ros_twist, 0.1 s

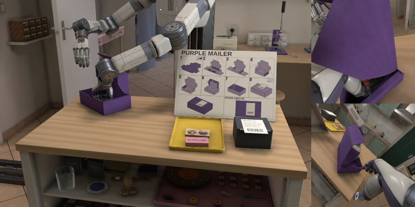R 568 -97 163, 1 18 -98, 47 87 17, 78, tips 15 0 124, 21 93 125, 4 93 125, -12 94 122, -28 95 107. L 583 154 21, -10 1 -99, 7 100 0, 65, tips 16 -6 124, 21 -86 125, 4 -86 125, -13 -86 122, -27 -82 109. Base. Camera 1188 1451 541, -52 -78 -34, -83 56 -1

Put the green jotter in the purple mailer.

right_twist: {linear: {x: 0.000, y: 0.000, z: 0.000}, angular: {x: 0.00, y: 0.00, z: 0.00}}
right_gripper: {position: 0.079}
right_thumb: {thumb_x: 0.000, thumb_y: 0.000, thumb_z: 0.000}
right_index: {index_x: 0.000, index_y: 0.000, index_z: 0.000}
right_middle: {middle_x: 0.000, middle_y: 0.000, middle_z: 0.000}
right_ring: {ring_x: 0.000, ring_y: 0.000, ring_z: 0.000}
right_little: {little_x: 0.000, little_y: 0.000, little_z: 0.000}
left_twist: {linear: {x: 0.000, y: 0.000, z: 0.000}, angular: {x: 0.00, y: 0.00, z: 0.00}}
left_gripper: {position: 0.051}
left_thumb: {thumb_x: 0.004, thumb_y: 0.121, thumb_z: 0.010}
left_index: {index_x: -0.004, index_y: -0.082, index_z: 0.010}
left_middle: {middle_x: -0.005, middle_y: -0.043, middle_z: 0.004}
left_ring: {ring_x: -0.001, ring_y: -0.020, ring_z: 0.000}
left_little: {little_x: 0.000, little_y: 0.000, little_z: 0.000}
cmd_vel: {linear: {x: 0.000, y: 0.000}, angular: {z: 0.00}}
